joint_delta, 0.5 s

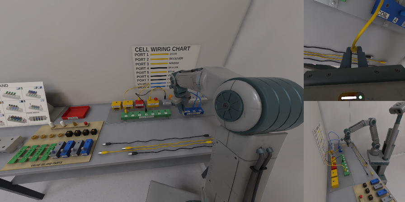R joints -11 15 11 98 -17 71 -17, 511 104 143, 3 -24 -97, 70 -69 19, 13. Torso joints 373. Base. Head 14 37. Camera 8 172 579, 77 20 -61, 25 -97 0

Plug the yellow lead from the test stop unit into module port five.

R437441533528555377688488 B500500500 E500500
